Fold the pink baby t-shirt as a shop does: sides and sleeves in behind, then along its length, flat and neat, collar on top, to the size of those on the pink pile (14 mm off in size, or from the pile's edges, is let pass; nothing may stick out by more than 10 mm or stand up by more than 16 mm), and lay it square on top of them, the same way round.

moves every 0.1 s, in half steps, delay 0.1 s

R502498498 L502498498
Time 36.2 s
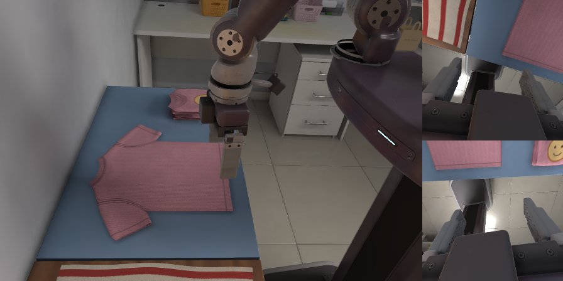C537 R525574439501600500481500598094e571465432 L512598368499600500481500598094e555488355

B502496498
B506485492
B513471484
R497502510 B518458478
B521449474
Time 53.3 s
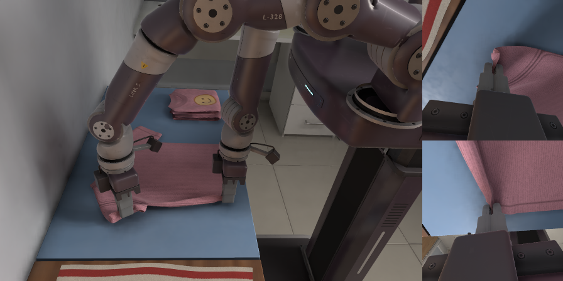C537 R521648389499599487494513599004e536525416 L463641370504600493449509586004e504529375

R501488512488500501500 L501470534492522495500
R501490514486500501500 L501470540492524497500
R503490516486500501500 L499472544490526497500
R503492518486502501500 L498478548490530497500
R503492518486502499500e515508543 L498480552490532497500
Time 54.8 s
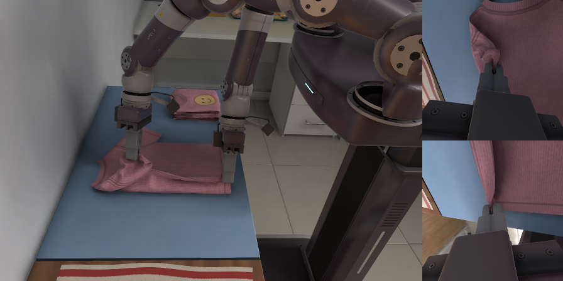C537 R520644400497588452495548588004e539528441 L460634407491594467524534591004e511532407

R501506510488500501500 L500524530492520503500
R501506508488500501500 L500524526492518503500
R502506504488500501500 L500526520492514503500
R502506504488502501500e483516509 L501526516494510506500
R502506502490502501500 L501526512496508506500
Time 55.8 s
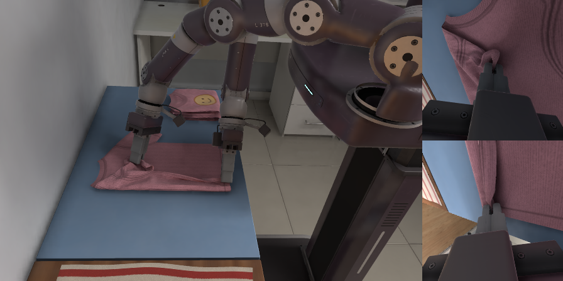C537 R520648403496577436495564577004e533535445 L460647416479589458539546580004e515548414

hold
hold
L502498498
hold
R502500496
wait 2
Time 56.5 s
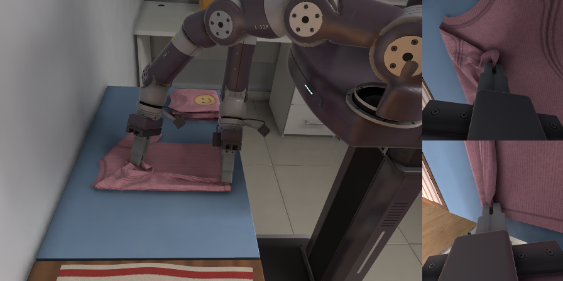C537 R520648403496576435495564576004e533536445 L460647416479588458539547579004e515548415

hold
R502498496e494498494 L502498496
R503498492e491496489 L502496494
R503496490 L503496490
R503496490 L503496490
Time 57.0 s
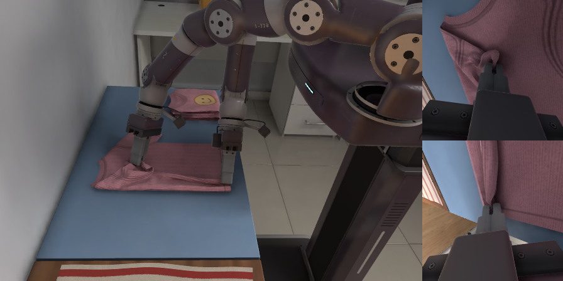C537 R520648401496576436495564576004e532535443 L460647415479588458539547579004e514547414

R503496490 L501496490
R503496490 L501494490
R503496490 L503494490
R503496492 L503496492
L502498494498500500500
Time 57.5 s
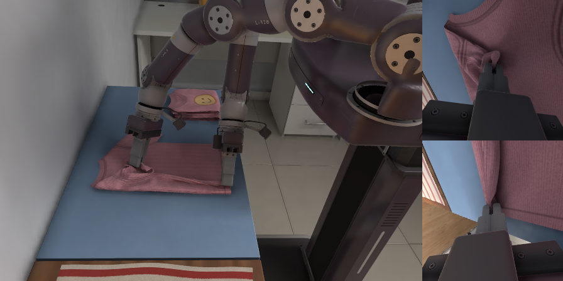C537 R520647399496576436495564576004e533535442 L460646413479589459539547579004e514545413

R502498498
hold
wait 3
L502498496
hold
hold
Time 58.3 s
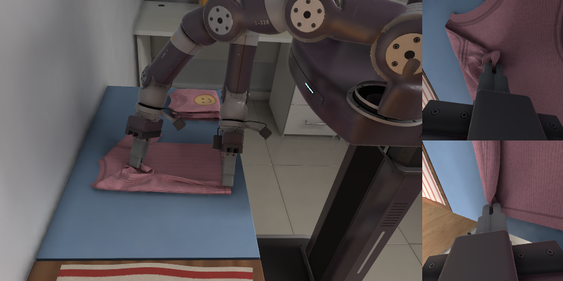C537 R520647399496576435495564576004e533535442 L460646412479588458539547579004e514545413

hold
R502498498500500500510 L500498500500500500506
R502498500 L502496500500500500511
hold
R502498504 L504496504
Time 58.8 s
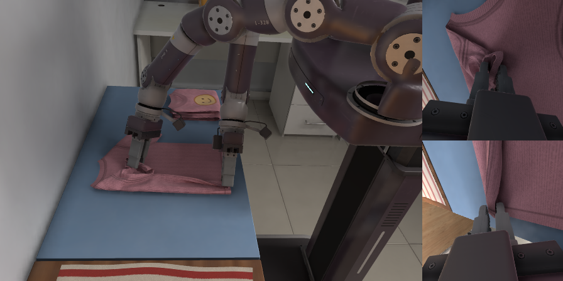C537 R520647399496576435495564576014e533534442 L460646412479588458539547579015e514545413

R501498508 L507498509
R501500514 L509498515
R501502518 L511500517
R500502520 L513500519
R500500520 L512500521
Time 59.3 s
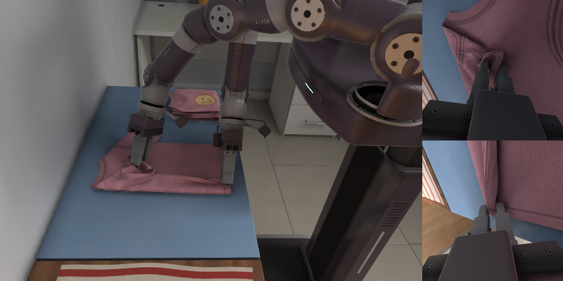C537 R520647402496576435495564576014e532535445 L462646415479588458539547579015e515546415

R500498522 L512498521
R500498522 L512498521
R500496520 L512496521
R500492520 L512492521
R500486520 L513486519
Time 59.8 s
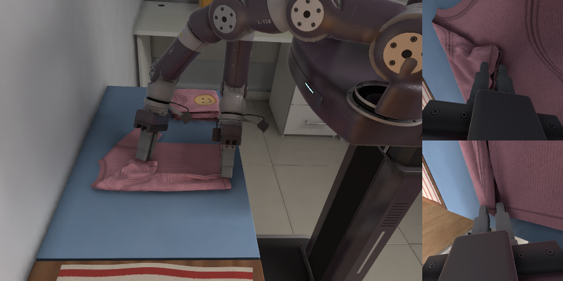C537 R520647408496576435495565576014e530534449 L464646421479588458539547579015e517546418

R499480518 L511482517
R501476516 L509476515
R501472512 L507472511
R501470508 L506468506
R502480504 L504478502
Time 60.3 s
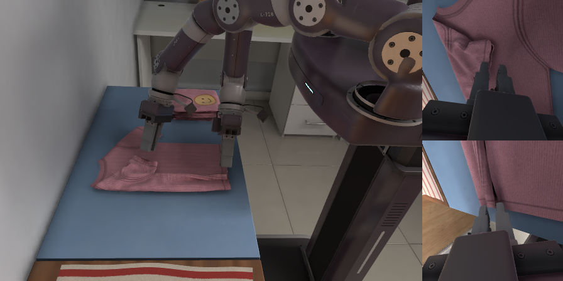C537 R520641413496576435495564576014e530528453 L466641425479588458539547579015e519541421

hold
hold
hold
R500496496504500500500 L500496496504500498504
R501496492510500503500 L501494492506498498511
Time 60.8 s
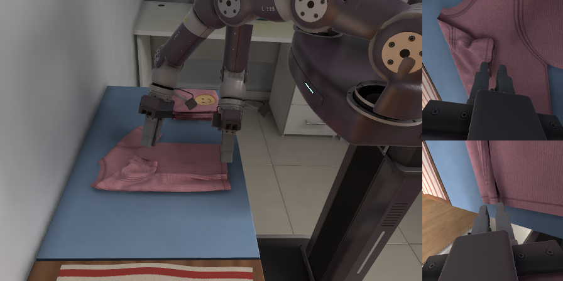C537 R520640413496576436495564577014e531526452 L466639425479588458539547579015e518539420

R501496490512500503500 L499494488508498497500
R503496490514500501503 L497494486510498495508
R501496488516502501500 L495494486512500495500
R501496488518502503493 L495494486514500495509
R503496488520500504500 L495494484515498493500
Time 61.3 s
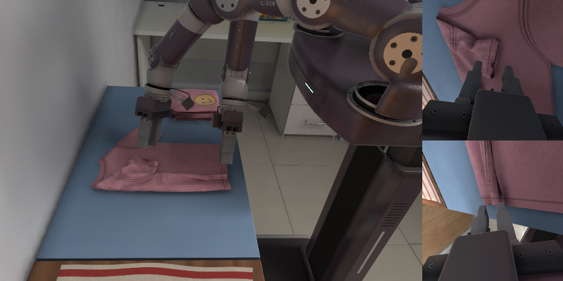C537 R519639411494584445495554584017e535522447 L465638422483592466540538583043e516535416

R503496486520500504500 L493494483515498491508
R501498484522500504500 L491498483515498491500
R499498484522502504500 L489498481515500493506
R499500486522502504500 L486500477514500495500
R501500486522500504503 L484500477514498495505
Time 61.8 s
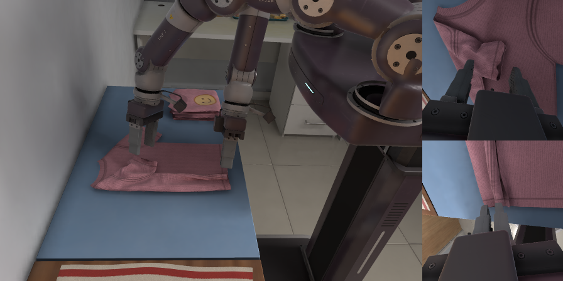C537 R519639407491592462494538593010e539518439 L463637418490597478542524588057e512532408

R501502484524500502503 L480502474515498493500
R501502482524500504494 L478504474515498493505
R499506482524500504500 L480506474515500493500
R501506482522500504495 L482506479514500495505
R501508486522500504500 L487508483512498495500
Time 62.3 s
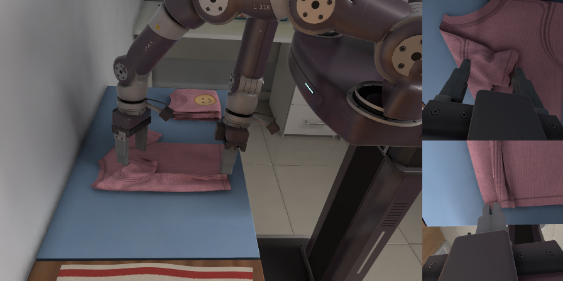C537 R519640403489598482493517598000e540517427 L457639412495599491542510590072e507535399

R501508490520500504500e501508462 L491510487512498495503
R500510494518500503500 L494508494510500497500
R502510498516500501500 L498510498508500497500
R502516500510500501500 L500516500
R502522500504500500500 L502526500
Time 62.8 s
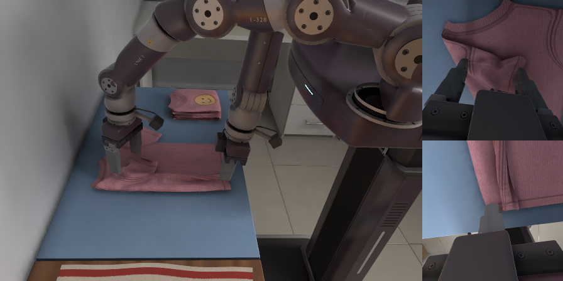C537 R519643401487599498494501600000e540521419 L455642409500600500541500591075e505539395

R502526500 L502528500
R502524502 L502526500
R502514502 L502514500
hold
L502498502
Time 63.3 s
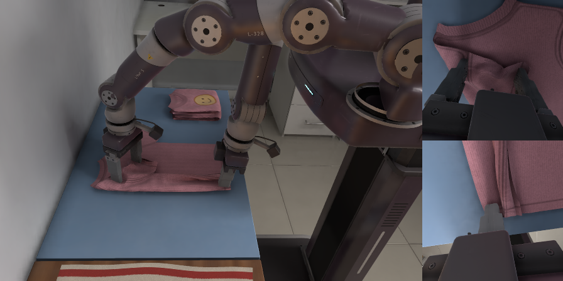C537 R519648401487599499493500600000e540525418 L455648409500600500541500591075e505544395

R502498500
R502500500
R502502500502500500500 L500500500
R502504500504500498500 L502504500
R502504500506500498500 L502506500
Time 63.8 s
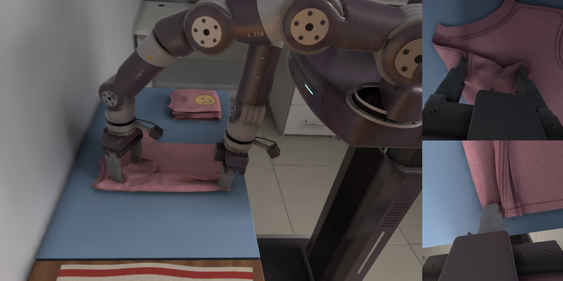C537 R519649401487599500493499600000e540526417 L455648409500600500541500591075e505545395

R502498500500500500500 L502498500
hold
hold
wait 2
R500498500500500500535
R500498500496500502500
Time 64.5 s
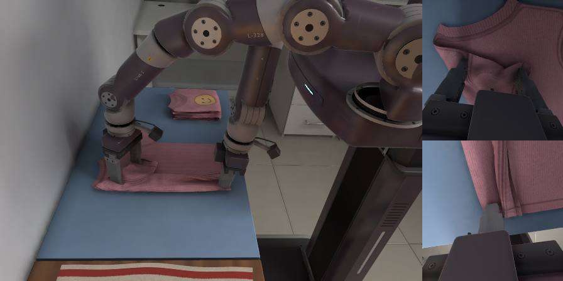C537 R519649401487599501493498600015e540526417 L455648408500600500541500591075e505545395

R500498498494500502500
R502496502492500499479
R500496502492502499465
R500496500492500501500
R500498500492500501500
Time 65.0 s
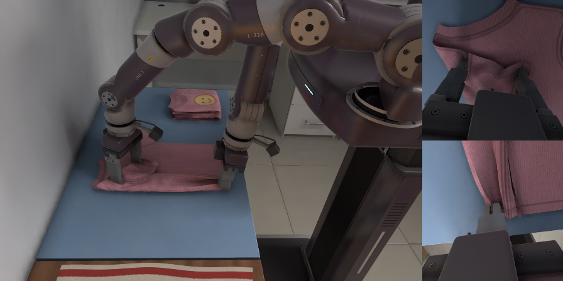C537 R519648401487599494494505600002e540525421 L455649409500600500541500591075e505545395

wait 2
R502498500
hold
L502498500500500500516
L502500500
hold
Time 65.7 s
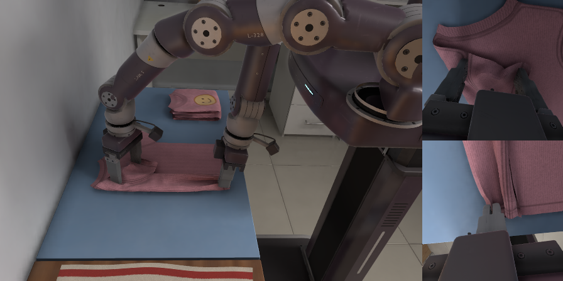C537 R518648401487599492494507600002e541525422 L455648409500600500541500591090e505545395

L502500500
hold
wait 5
L502498500500500500490
L502498498500500500490
L504500498
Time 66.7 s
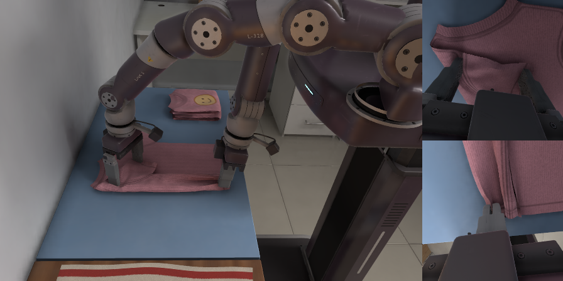C537 R518648401487599492494507600002e541525422 L455649409500600500541500591081e505546395

L504500496
L504500496500500500506
L504500496
L504498496500500500504
L504498496
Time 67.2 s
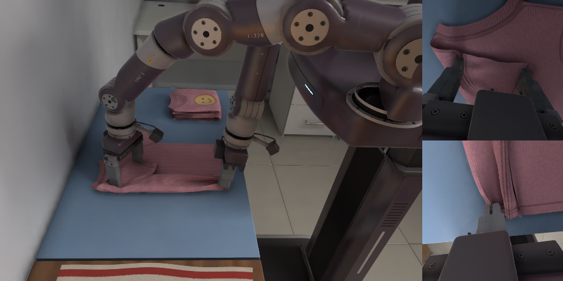C537 R518648401487599492494507600002e541525422 L455649408500600500541500591091e505545394

L504500496
hold
hold
hold
L502480500
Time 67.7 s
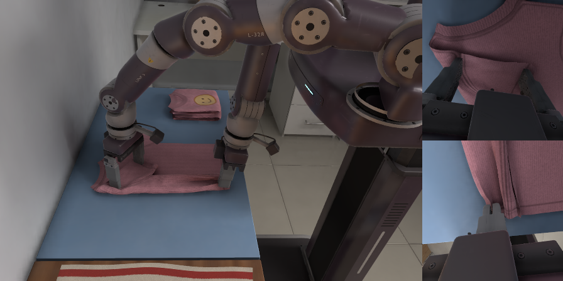C537 R518648401487599492494507600002e541525422 L456649407500600500541500591091e505545394

L502462500500498500497
L502452498500496500500
L504452498500494500493
L508450495500490500500
L513450489500486500494
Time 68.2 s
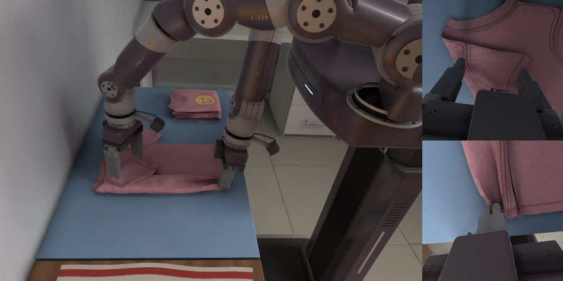C537 R518648401487599492494507600002e541525422 L456639406499600500537500593083e506533394

L518450481498486500500
L522450474498486500495
L531452466500484498500
L535456463500484498494
L539464457500486498500
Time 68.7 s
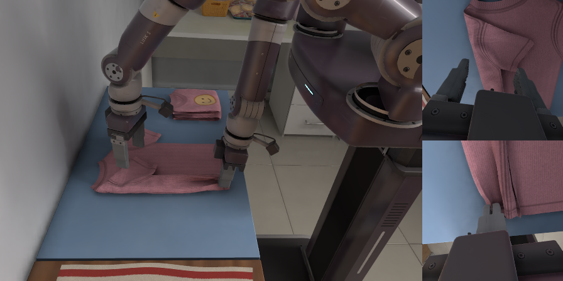C537 R519648401487599492494507600002e541525422 L463627399499600500524500597066e508518390

L542470453500486500496
L544478453500486500500
L544484453498488498500
L539490459498490498500
L533494466
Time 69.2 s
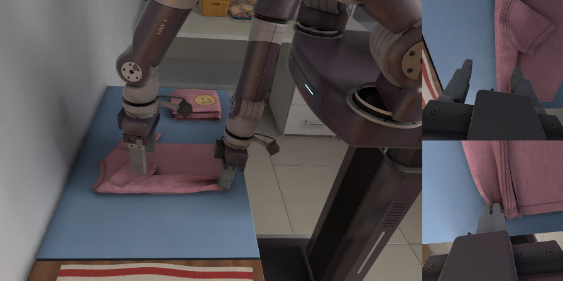C537 R519648401487599492494507600002e541525422 L473621387499600500513500599062e512507383

L520498479500496500500
L509498493500498500497
hold
hold
hold
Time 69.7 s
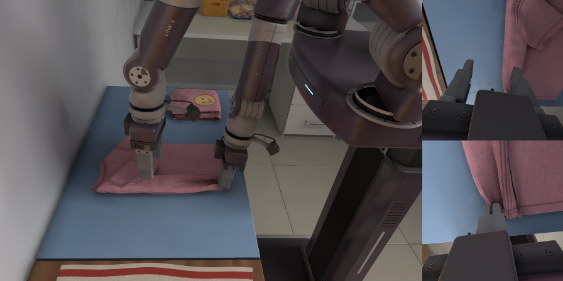C537 R519648401487599492494507600002e541525422 L475621385500600500511500599059e513506381

hold
hold
hold
L500498502
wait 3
R502500502502500500510
R502502502508500499506
R502502502512500497500
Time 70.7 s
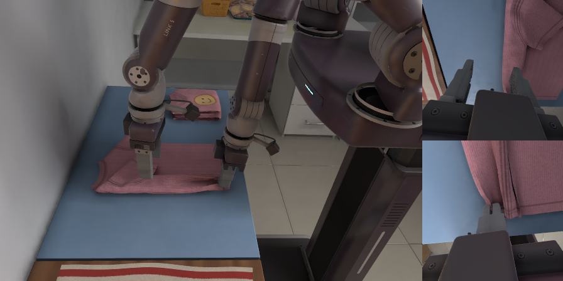C537 R519649401487599493494506600012e540525421 L475621385500600500511500599059e513506381

R502502500514500495500
R502502500510500497497
hold
R502498502502500500506
hold
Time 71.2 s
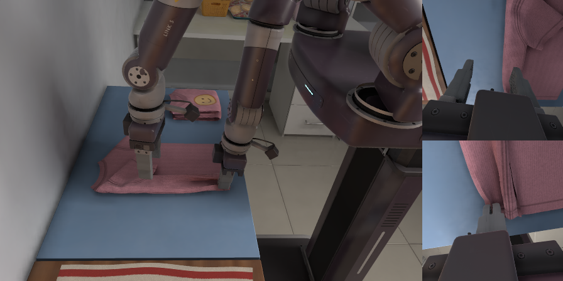C537 R518649401489599502494498600003e537525415 L475621385500600500511500599059e513506381

hold
R502500500498500500497
R502500502498500500505
R502498504500500500500
R501498508500500500510
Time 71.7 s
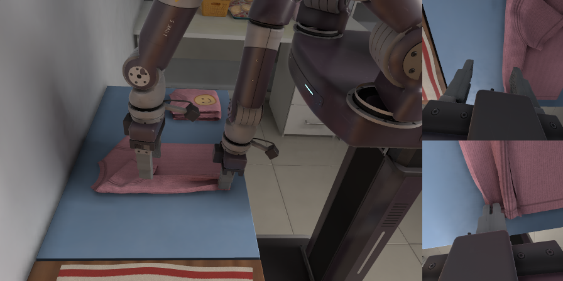C537 R519649401489599501494498600012e537525415 L475621385500600500511500599059e513506381

R501498508
R501498508500500500506
R502498506
R500498506500500502505
R500498506
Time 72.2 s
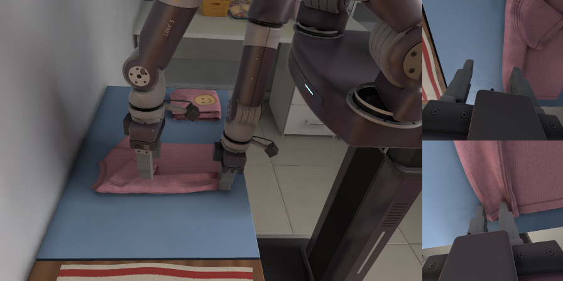C537 R519649402490599502494498600028e537525416 L475621385500600500511500599059e513506381

R501498508500500500506
R501498508
R501500508500500500505
R502498506
R502498506500500500506
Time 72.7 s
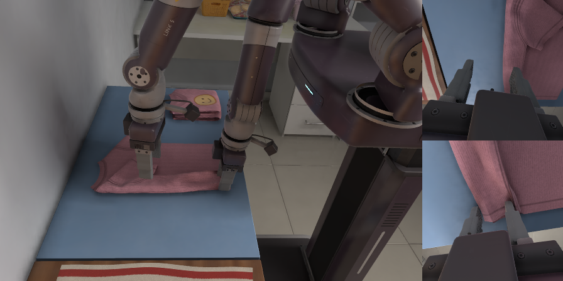C537 R518649404489599502494498600039e537525418 L475621385500600500511500599059e513506381

R502498506
R501498508500500500506
R502498506
R502498506
hold
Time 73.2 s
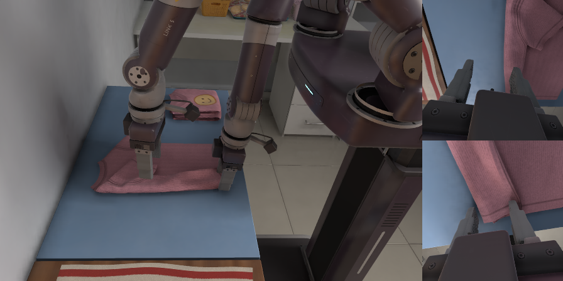C537 R518649405489599502494498600051e537525419 L475621385500600500511500599059e513506381

hold
hold
R502500500496500498500
R502500500492500497500
R502500500490500495500
R502500498490500495500
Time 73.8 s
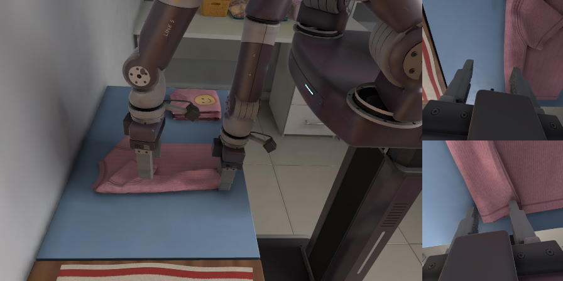C537 R518649405491600498494501600051e535524420 L475621385500600500511500599059e513506381

R504500496
R505500492
R505500490498500500500
R503500490
R503500490
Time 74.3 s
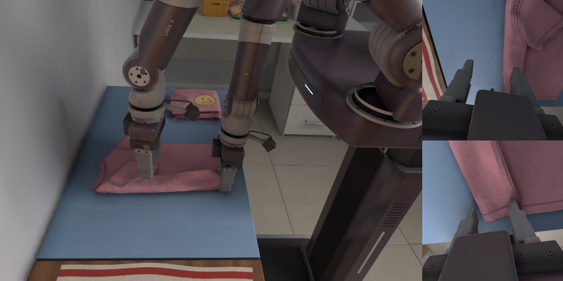C537 R519649404493600495494505600051e534524418 L475621385500600500511500599059e513506381

R503498490
R505498490
R505498490
R505500490
R503500490
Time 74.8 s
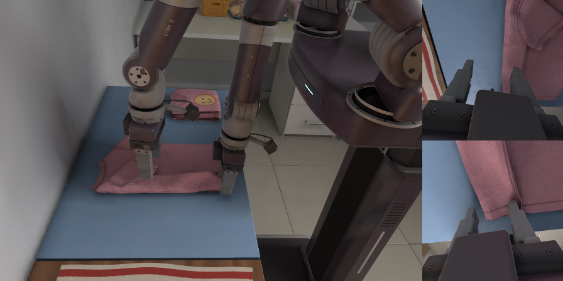C537 R519649401493600495494505600051e534524416 L475621385500600500511500599059e513506381

hold
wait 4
R502498502
hold
hold
hold
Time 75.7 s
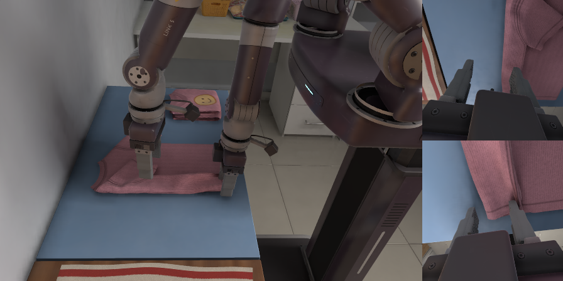C537 R519649400493600494494505600051e534524415 L475621385500600500511500599059e513506381

R502498498
R503500492
R503500488
R503498488
R503498490
R503498492
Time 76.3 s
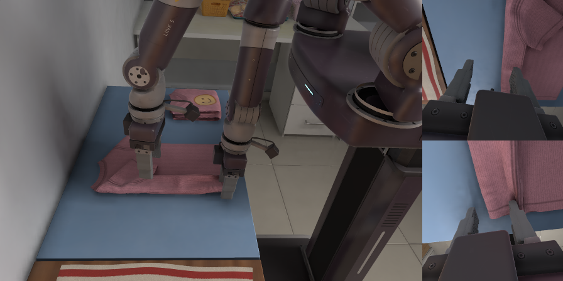C537 R520649397493600494494505600051e534524413 L475621385500600500511500599059e513506381

R502494494
R500486498
R502476504
R502472504
R502480504
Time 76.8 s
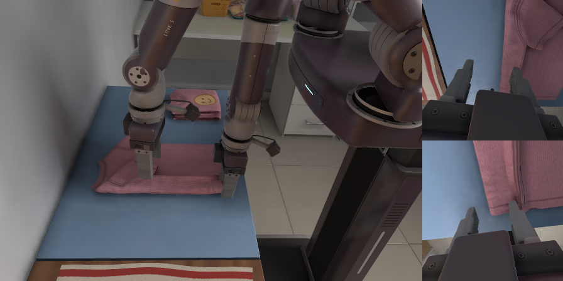C537 R520645396493600494494505600051e534520413 L475621385500600500511500599059e513506381

hold
hold
hold
R497490512500502498500
R492480523502502498497 L504498502
R490472531502504498500
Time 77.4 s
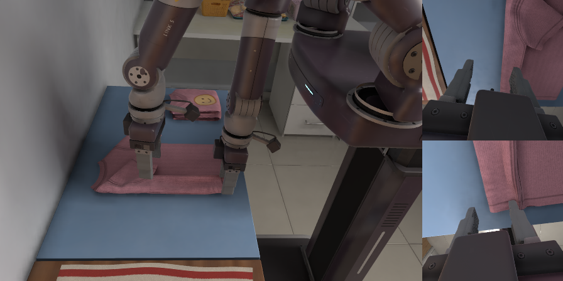C537 R519643398494600494495505600051e532517413 L475621385500600500511500599059e513506381

R487470535502504498496 L504498504
R483470537500504498500 L506498504500498500500
R479472540502506498500 L508498507500498500497
R476474544502506498500 L510498507
R474480548502506498497 L511498509
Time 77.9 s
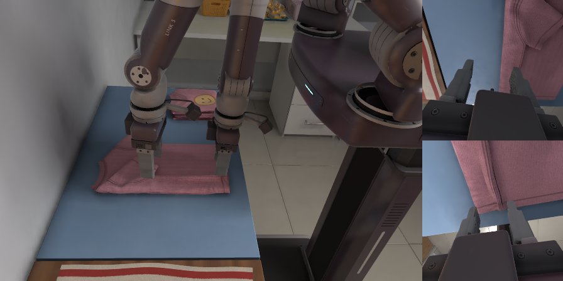C537 R514636407495600496499504600046e526509419 L476621386500600500510500599056e513505382

R468486552502510498500 L511498509
R462490555502514498500 L513498511
R462492551502514498500 L511500509500498500500
R464494545502510500500 L511500509
R465496539502510500500 L511498509
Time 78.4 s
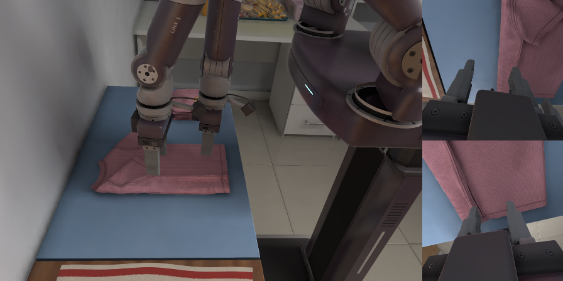C537 R505633420497600497509503600043e516507428 L479622388500600500509500600056e514504383

R474496530500508500497
hold
R498498502 L502498500
R500498498
hold
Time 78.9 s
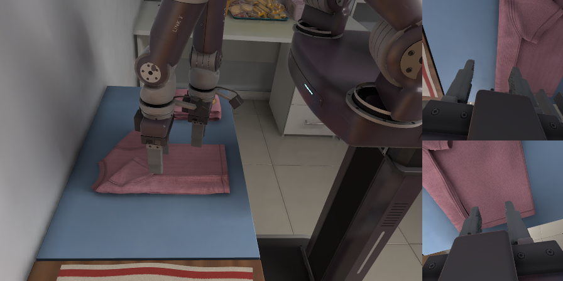C537 R500633425497600497513503599040e513506432 L480622389500600500509500600056e515504384

hold
R500498500500500502500
hold
hold
R502500500
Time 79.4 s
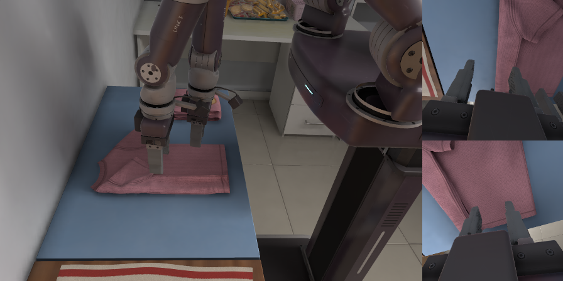C537 R500632425497600498513503599040e513506432 L480621389500600500509500600056e515504384

hold
hold
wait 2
R502498500
L504498502500500500495
R482498521498506500500 L509498509500498500500
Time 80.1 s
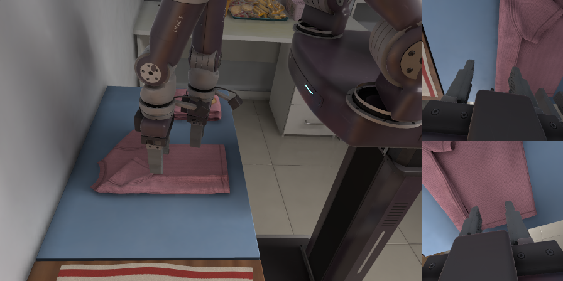C537 R499632425496600498513503599040e513506431 L480621389500600500509500600051e515504384

R456496549498512498496 L517500515498496500497
R439496567500516498500e469504562 L526502528
R430494569502518496494 L533506539500496500496
R429494567500520494500 L545510546500496500500
R431492559496520494500 L546504554500496500496
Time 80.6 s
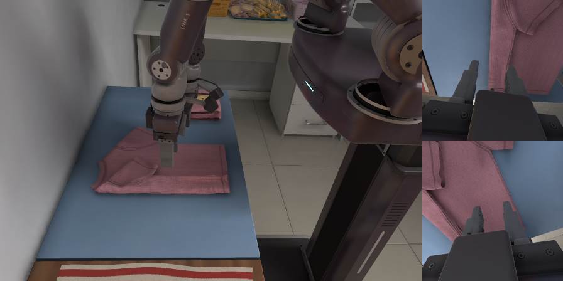C537 R485632440495600500526501597034e505507444 L486623396500600500506500600044e516503390

R440496547496520494500 L550510558500496500500
R451500538496520494500e496524548 L549514560502494500496e533514543
R458500529494514494500 L551516562502494500500
R464500521492508493497 L553514562502496500496
R463500517490506495500e509528537 L547512562500496500500e522510548
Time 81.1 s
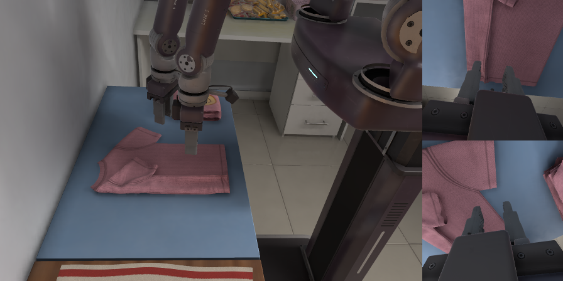C537 R472631449495600504538498592030e500509451 L499626413500600500502500600032e521503403

R466510519490504493500e511540537 L542518557500494500500
R462514521490506493500e511546541 L538518553
R450516526489508493500e509552545 L532516549502496500497
R441524532489510493500e504564550 L529518544
R437528533489510493500e502568550 L527520542502496500500
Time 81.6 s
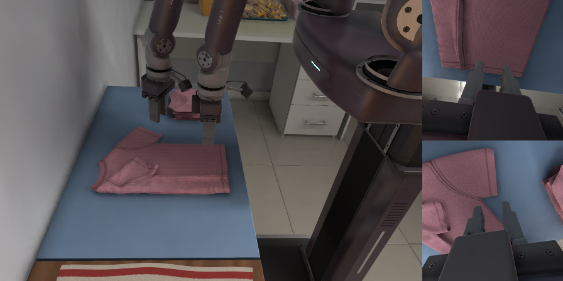C537 R469633451495600505540498592031e498511452 L508631426500600499498501600029e527508413

R442530530489510493500e500570548 L525524540
R442532530489510493497e500574548 L523524538500498500497
R444536528487512491500e498578546 L521524536500498500500e507524533
R444538526e498580546 L519522534e506524531
R454536521487510491500e501574542 L518522529502498500500e506524525
